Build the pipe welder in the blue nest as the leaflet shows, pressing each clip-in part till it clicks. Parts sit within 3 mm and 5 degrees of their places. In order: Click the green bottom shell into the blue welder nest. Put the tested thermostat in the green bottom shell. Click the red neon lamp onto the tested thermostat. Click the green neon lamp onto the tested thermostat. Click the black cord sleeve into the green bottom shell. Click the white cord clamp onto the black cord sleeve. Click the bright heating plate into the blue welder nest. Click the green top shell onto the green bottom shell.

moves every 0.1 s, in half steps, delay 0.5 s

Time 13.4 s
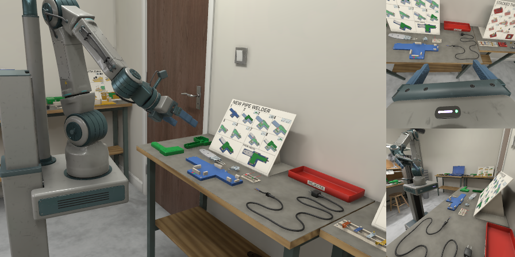C516 R496568509573558535556479419110e393485530

hold
B500500501
B500500505
B500500510
B500500517
B500500522
B500500527
B500500531
R500500502 B500500536
B500500541
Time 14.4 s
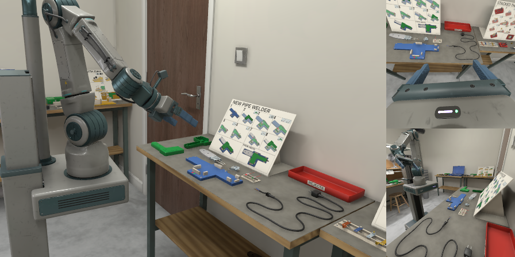C516 R496568510573558536556479420110e393485530

B500500546
B500500550
B500500554
B500500558
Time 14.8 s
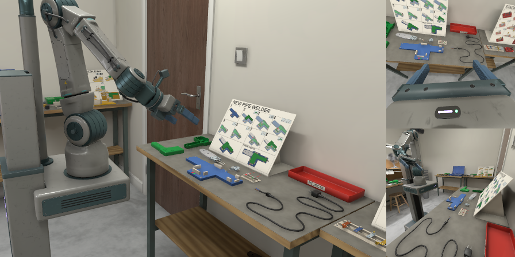C516 R496568518569558542563479425110e392485530

B500500562
B500500566
B500500569
B500500573
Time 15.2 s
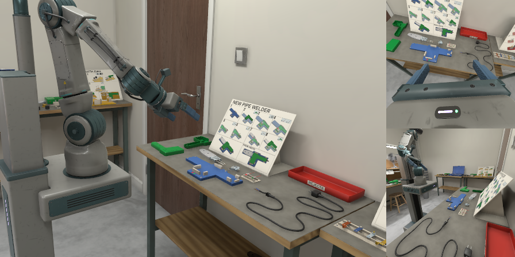C516 R495568532563558551573479434110e390485529

B500500576
B500500580
B500500582
B500500584
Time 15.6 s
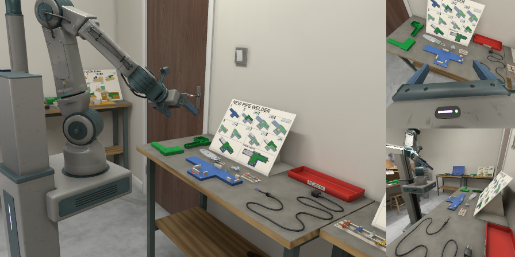C516 R491568550553558562583479449110e388485528

B500500586
B500500588
B500500589
B500500590
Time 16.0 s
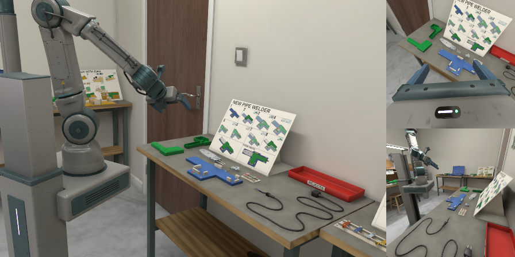C516 R484568567540558571592479465110e387485526

B500500591
R498500502 B500500592
B500500593
R500500500 B500500593
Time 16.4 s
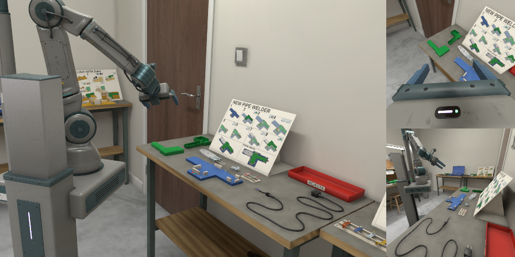C516 R467568589519558579597479492110e385485523

B500500592
B500500590
B500500589
B500500588
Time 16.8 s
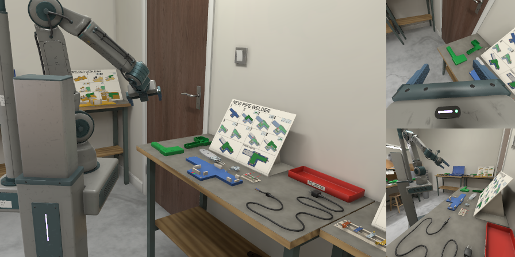C516 R446568605498558581596479517110e384485520

B500500587
B500500585
B500500583
B500500580
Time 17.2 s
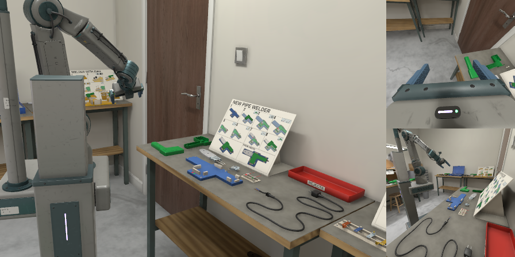C516 R422568615477558578588479542110e384485517

B500500577
B500500574
B500500571
B500500567
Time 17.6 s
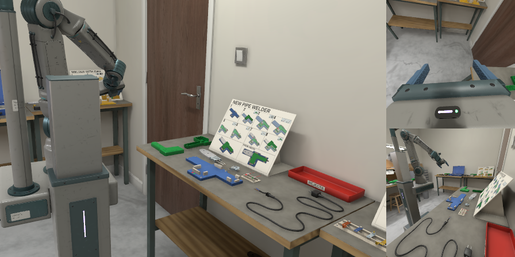C516 R397568618459558570575479562110e385485514

B500500563
B500500559
B500500555
B500500550
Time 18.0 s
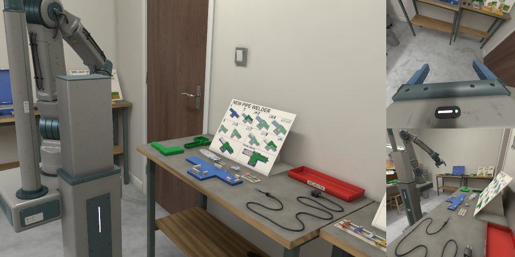C516 R376568616444558559560479577110e387485511

B500500546
R502500500 B500500541
B500500537
B500500532
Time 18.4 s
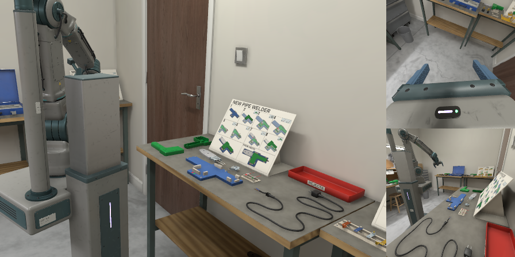C516 R360568612436558549547479586110e388485510

B500500527
B500500521
B500500516
R502500502 B500500511
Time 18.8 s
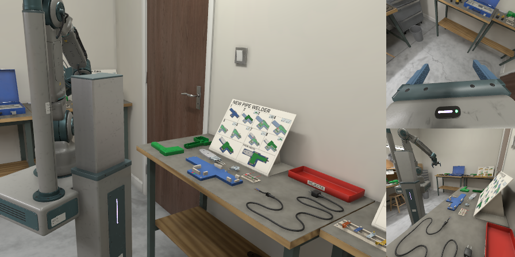C516 R348568606429558540535479591110e389485509

B500500506
hold
hold
hold
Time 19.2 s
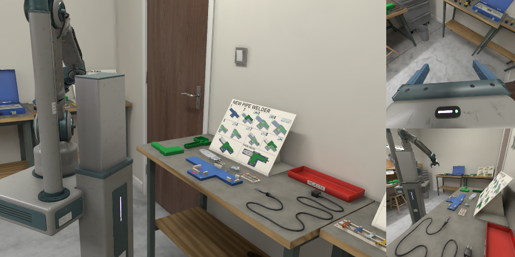C516 R341568601426558534527479594110e390485508

hold
B501500495
B503500490
B505500483
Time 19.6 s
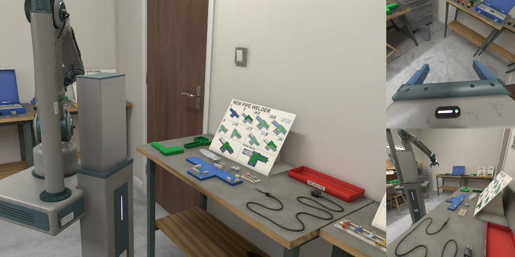C516 R340568600426558533525479595110e390485509

B507500478
B508500473
B509500468
B511500463
B512499458
R500500502 B514499453
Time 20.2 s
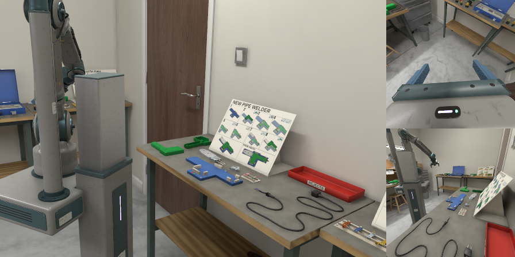C516 R341568603427558535528479594110e388485509

B515499449
B517499445
B518499441
B519499437
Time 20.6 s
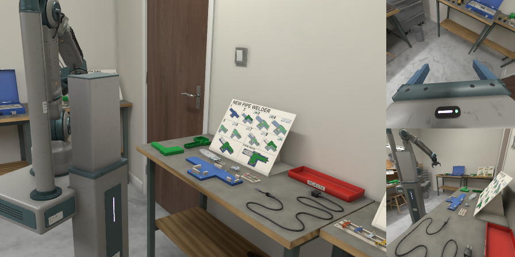C516 R345568609430558542537479591110e383485512

R502500500 B520499433
B521499429
B522498426
B523498423
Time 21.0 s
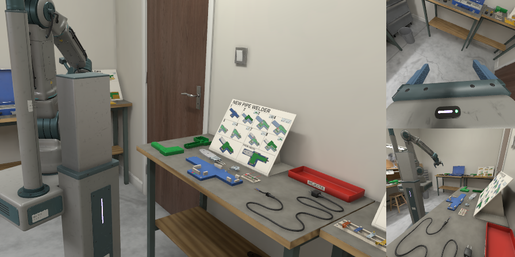C516 R353568618436558550548479585110e378485516

B524498420
B524498418
B525498416
B526498414
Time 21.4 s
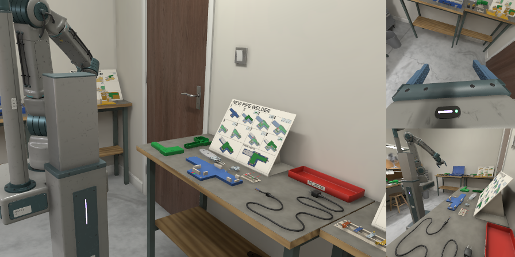C516 R367568629449558563566479573110e369485526

B526498413
B527497411
B527497410
B527497411
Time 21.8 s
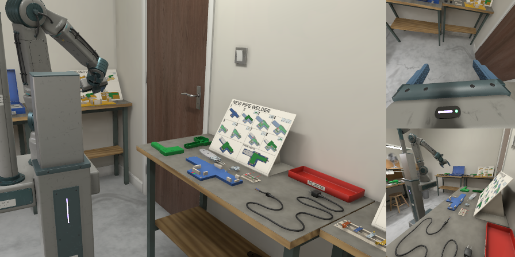C516 R385568638465558573581479555110e362485537

B527497412
B527497412
B527497412
B526497413
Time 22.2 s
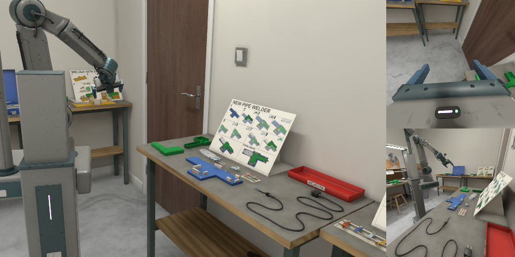C516 R406568642485558580592479533110e358485551

B526497413
B525497415
B525497417
B525497419
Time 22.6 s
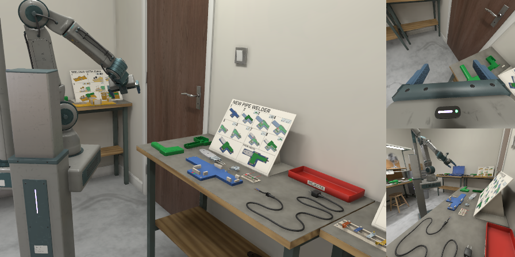C516 R425568641503558581597479511110e358485562

B524497421
B523498424
B522498427
B521498429
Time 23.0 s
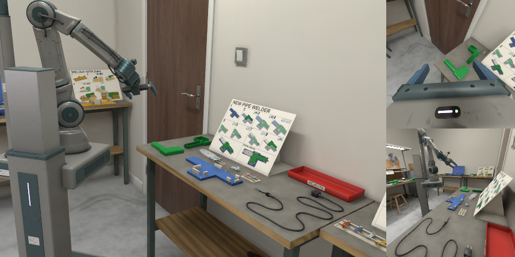C516 R449568634526558577596479483110e362485579

B520498431
B519498436
R500500500 B518498440
B516498444
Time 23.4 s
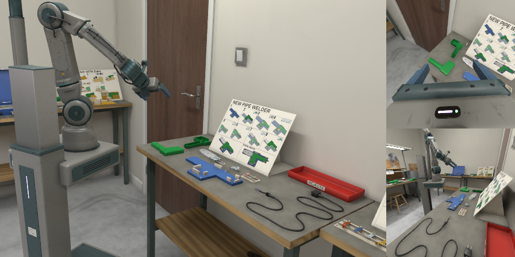C516 R465568624543558569590479461110e368485590

B515498448
B514498452
B512498457
B511498463
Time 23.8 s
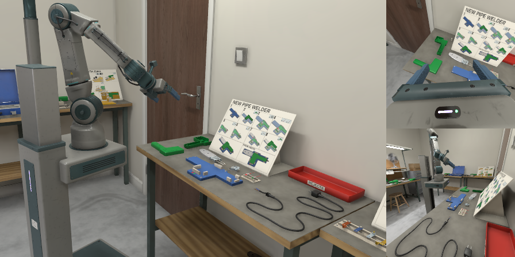C516 R476568614555558560582479446110e373485596

B509498467
B508498472
R500500502 B506498477
B505498482
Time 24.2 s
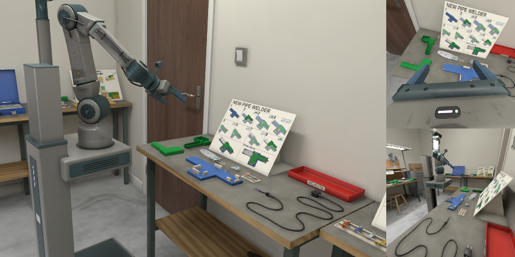C516 R484568603564558550571479433110e380485603

R500500502 B503498487
B502498492
hold
hold
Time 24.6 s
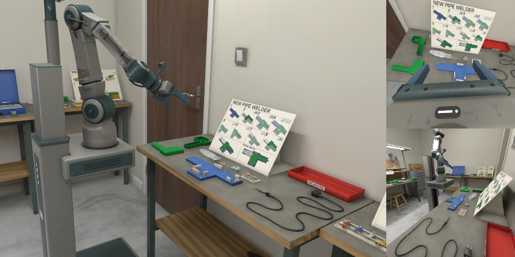C516 R488568596568558544565479427110e384485606

hold
R502506508498500504500 B500500500
R504514518498500512497
R506526536496500522500
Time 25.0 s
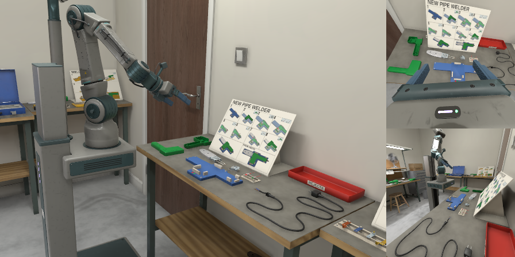C516 R489568594569558542563479425110e385485606

R507536550494502530497
R509546566492502534500
R511552574492502536497
R513556582492502534500
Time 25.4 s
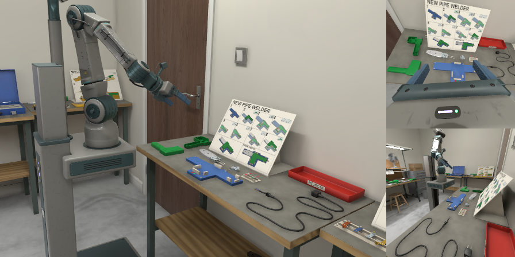C516 R489569595568560541563480425110e386485606

R513556586494502530496
R515556588496502526500
R517556590498504520497
R519556590500504514500
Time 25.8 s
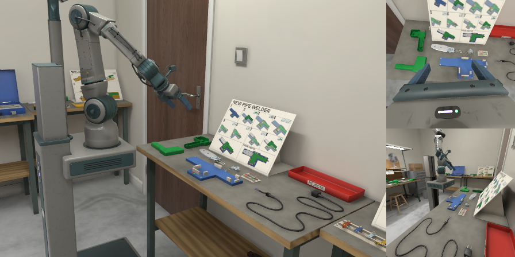C516 R491577607554575538566491425101e391484606

R517554590502504510497
R519554590504504504500
R521552588506504498496
R519544574506502494500
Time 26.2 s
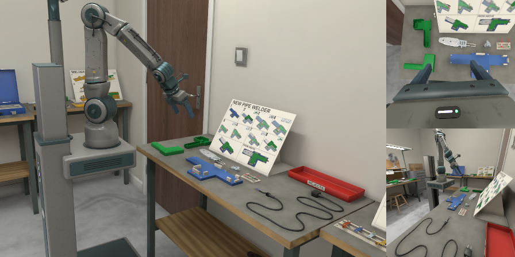C516 R494587623539586534566501425097e402483605

R515532558506502490500
R513528548506502490500
R511530544504502492497
R515528548506502490500e601550417
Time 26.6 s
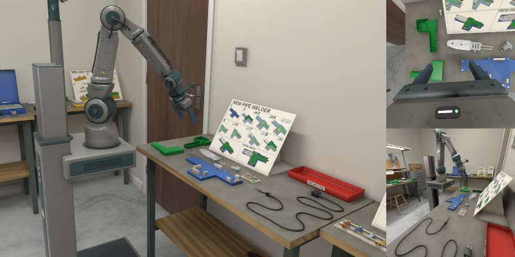C516 R499600644533588535563507423087e424486605

R517522552508502486500e605562421
R517520554510500482497e597564449
R517528562512500478500e602574473
R519534572514500474500e616598487
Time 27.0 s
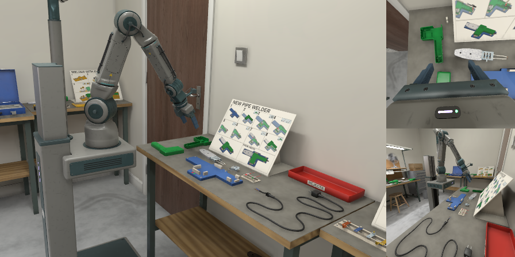C516 R502608657538584537562506422084e439491600

R519530564514500474500
R511522546510500480500
R504512524506500488500
hold
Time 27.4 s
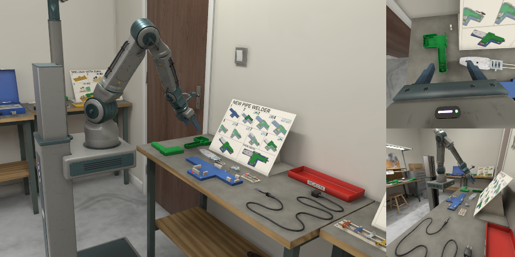C516 R506613667547578541562504422081e460504589

R500502500
hold
hold
hold
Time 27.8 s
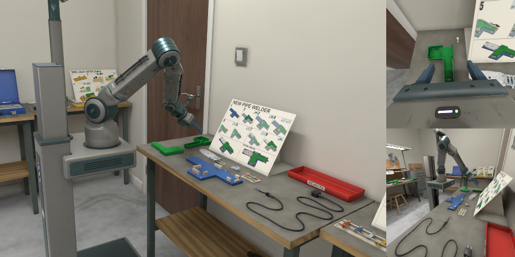C516 R509619678559566546562500421081e475519589

R502512504500500500494
R508526510498500500480
R514548522
R518562528500500500493
R516570526
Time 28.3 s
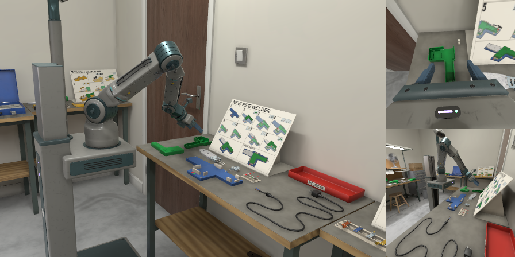C516 R509619679559565547562500421081e476519589

R514566518
R506550510500498500500
R502534502
R500516498
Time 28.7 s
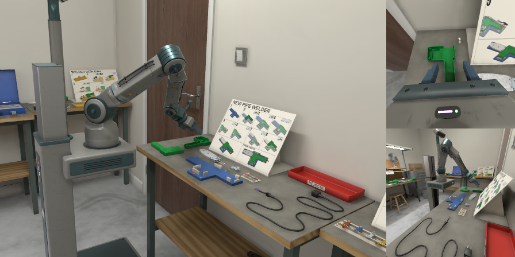C516 R511624681559566546562500421061e480524591

R498506500
hold
hold
hold
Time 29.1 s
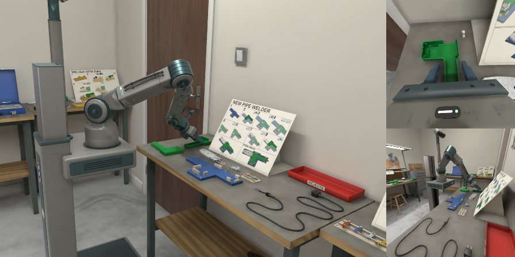C516 R514638685559566547562500422054e489540595

R500500500500500500468
hold
hold
hold
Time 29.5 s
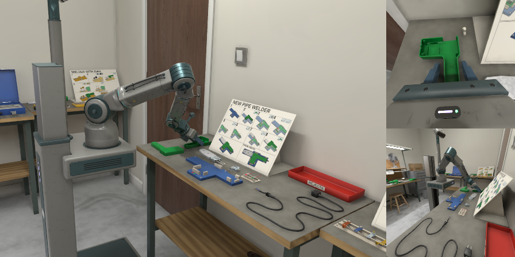C516 R514640685559566547562500422054e489540595

hold
hold
R500484498
R502466496500498500500
R504450486500488500500
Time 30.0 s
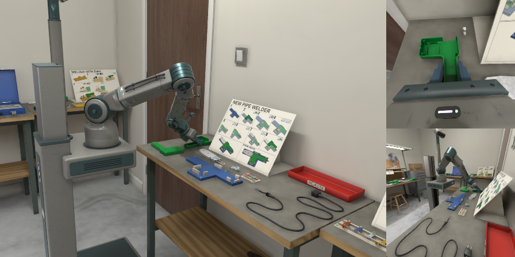C516 R514640685559566547563500422035e489540595

R506446474500476500500
R506460462500466500500
R506482460500462500500
R508496458502460502500
R508498458502460502500
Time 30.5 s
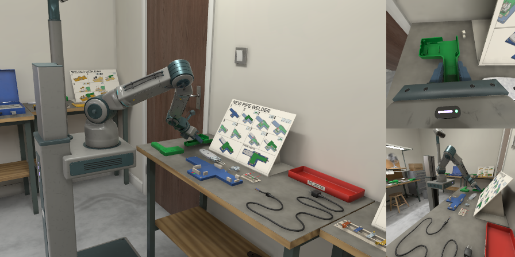C516 R514634684557566549565500424035e486534593

R509498454500460500500
R509500452500462500500
R509502450500462500500
R509500446502462500500
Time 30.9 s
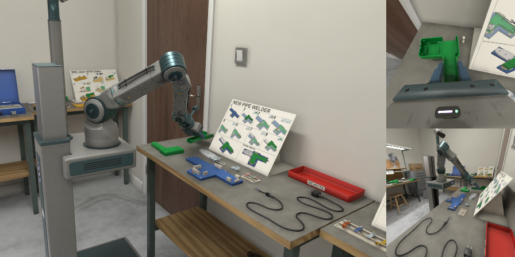C516 R515629676543566562582500443035e480530577

R509500444502462500500
R511500442500462500500
R511500438500460502500
R511500434500460502500
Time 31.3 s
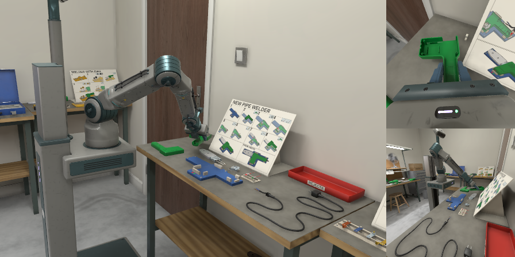C516 R517629666524566571595500468035e476533563

R513502428500462500500
R515502426500462500500e498534476
R517500418500462500500e502536480
R519500410500462502500e504536484
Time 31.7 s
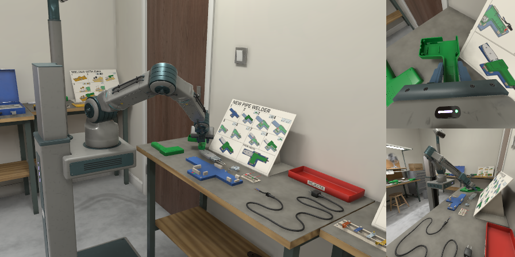C516 R519628654503566575600500496035e473540553

R521500400500462500500e506532490
R523502394500464500500e508534494
R525500392500470500500e510532496
R527500392498476502500e510532498
